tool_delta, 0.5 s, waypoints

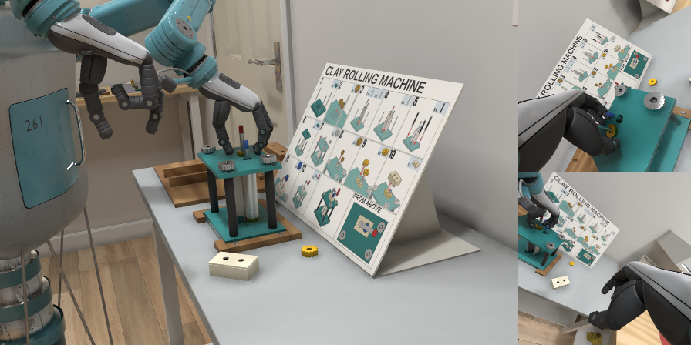R -170 130 661, 0 100 0, 100 0 8, 24, tips 15 19 125, 15 74 125, 6 43 74. L -47 243 962, 0 99 14, -100 0 3, 35, tips 15 -22 125, 24 -73 126, 6 -71 125. Base. Camera 393, -2 29 96, 100 8 0

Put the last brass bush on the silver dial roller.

R500500500500500500501t500500500m500501500 L488499443500500499499t500500500i500501500m500500500
